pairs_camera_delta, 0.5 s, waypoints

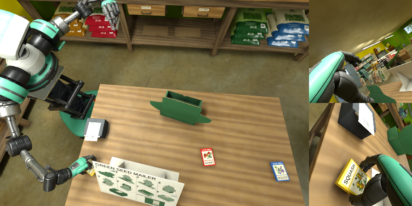R -385 372 903, 27 51 82, 50 -80 33, 65, tips 15 8 125, 23 89 126, 6 88 125, -10 42 56, -22 42 51. L -204 -386 759, 34 92 21, -20 -15 97, 89, tips 15 5 124, 24 -99 125, 6 -99 125, -10 -40 66, -21 -39 59. Base. Camera 1778, -4 -41 -91

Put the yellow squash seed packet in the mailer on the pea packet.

R: position x=-4 y=-37 z=-81 rotation rx=-0.2 ry=-0.1 rz=+0.1 grip=-15 thumb thumb_x=+0 thumb_y=+10 thumb_z=+0 index index_x=+0 index_y=-3 index_z=+0 middle middle_x=+0 middle_y=-8 middle_z=-1 ring ring_x=-1 ring_y=+1 ring_z=+0 little little_x=+0 little_y=+0 little_z=+0 | L: position x=-1 y=-1 z=+0 rotation rx=-0.1 ry=+0.0 rz=+0.0 grip=-1 thumb thumb_x=+0 thumb_y=+0 thumb_z=+0 index index_x=+0 index_y=+0 index_z=+0 middle middle_x=+0 middle_y=+0 middle_z=+0 ring ring_x=+0 ring_y=+0 ring_z=+0 little little_x=+0 little_y=+0 little_z=+0
